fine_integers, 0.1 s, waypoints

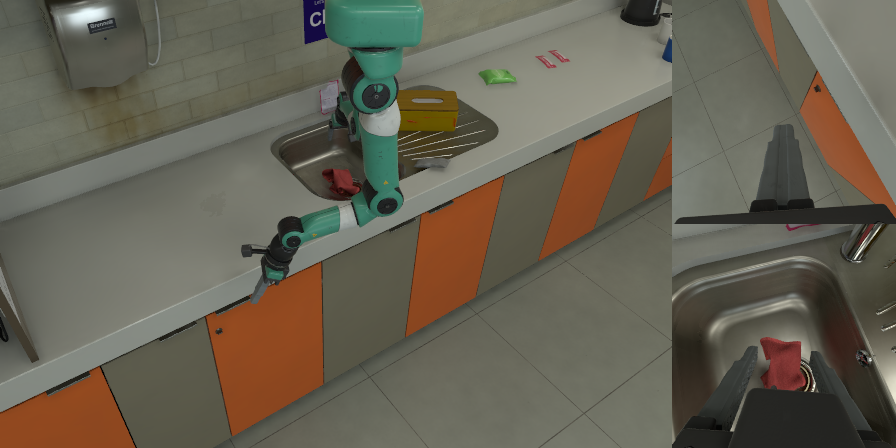R 48 -431 966, 10 -50 -86, -98 -20 0, 60. L 280 256 918, 43 8 -90, 19 -98 0, 0. Base. Camera 80 1307 2132, -1 -74 -67, -100 1 0
4752,-43069,96647,21228,-17346,5890,5964,28003,25598,91797,-30057,-2956,-6975,0,0,0,0

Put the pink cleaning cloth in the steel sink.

done
